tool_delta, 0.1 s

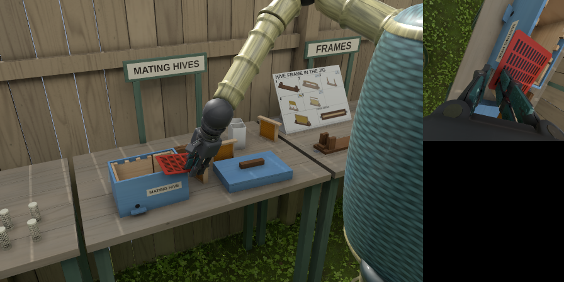R -62 556 933, -33 91 26, -49 -40 77, 22. Base. Camera 1553, -1 44 90, 100 2 0

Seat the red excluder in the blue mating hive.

R503499505483507493500 B500500500
